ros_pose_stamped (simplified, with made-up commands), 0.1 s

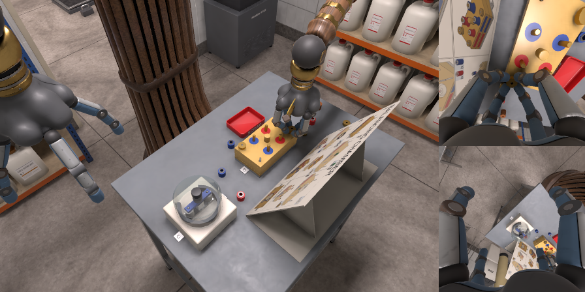R 412 -628 372, 0 0 -100, 10 99 0, 195, tips 0 -110 179, 109 0 179, 0 109 179, -109 0 179. L 597 -55 89, 0 0 -100, -54 -84 0, 19, tips 0 20 178, 20 0 179, 0 -19 178, -19 0 179. Base. Camera 868 -687 816, -43 46 -78, 76 65 -5
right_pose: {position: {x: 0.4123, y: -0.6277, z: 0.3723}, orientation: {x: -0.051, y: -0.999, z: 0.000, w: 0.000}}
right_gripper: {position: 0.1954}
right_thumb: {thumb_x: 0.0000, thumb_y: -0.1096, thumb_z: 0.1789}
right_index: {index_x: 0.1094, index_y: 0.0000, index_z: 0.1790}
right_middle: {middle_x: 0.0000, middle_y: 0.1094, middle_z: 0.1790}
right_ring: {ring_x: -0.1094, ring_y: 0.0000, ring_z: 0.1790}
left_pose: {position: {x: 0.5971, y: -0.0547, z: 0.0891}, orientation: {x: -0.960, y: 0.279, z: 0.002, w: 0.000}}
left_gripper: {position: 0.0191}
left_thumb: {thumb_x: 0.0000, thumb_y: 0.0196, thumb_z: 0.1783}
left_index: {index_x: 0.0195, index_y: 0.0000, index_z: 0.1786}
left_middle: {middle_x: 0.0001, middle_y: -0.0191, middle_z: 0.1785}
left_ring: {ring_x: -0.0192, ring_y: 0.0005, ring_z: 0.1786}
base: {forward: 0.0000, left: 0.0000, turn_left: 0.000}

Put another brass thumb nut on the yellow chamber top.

right_pose: {position: {x: 0.4123, y: -0.6276, z: 0.3723}, orientation: {x: -0.051, y: -0.999, z: 0.000, w: 0.000}}
left_pose: {position: {x: 0.5966, y: -0.0545, z: 0.0848}, orientation: {x: -0.954, y: 0.300, z: 0.000, w: 0.000}}
left_gripper: {position: 0.0046}
left_thumb: {thumb_x: 0.0000, thumb_y: 0.0120, thumb_z: 0.1751}
left_index: {index_x: 0.0085, index_y: -0.0003, index_z: 0.1730}
left_middle: {middle_x: 0.0000, middle_y: -0.0083, middle_z: 0.1729}
left_ring: {ring_x: -0.0081, ring_y: 0.0003, ring_z: 0.1731}
base: {forward: 0.0000, left: -0.0001, turn_left: 0.000}
